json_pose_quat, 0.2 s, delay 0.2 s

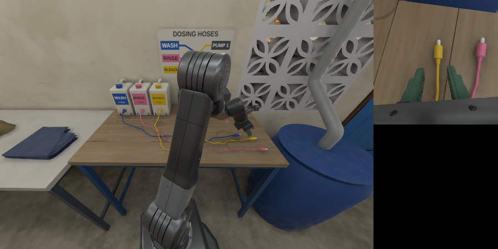R 362 -513 72, 0 -57 -82, -100 1 0, 34. Base. Camera -86 -24 553, 77 -20 -61, -26 -97 0
{"arm": {"position": [0.362, -0.513, 0.072], "rotation": [0.210, 0.672, -0.679, 0.209], "gripper": 0.034}, "base": [0.000, 0.000, 0.000]}

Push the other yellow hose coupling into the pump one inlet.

{"arm": {"position": [0.355, -0.536, 0.059], "rotation": [0.223, 0.642, -0.706, 0.202]}}
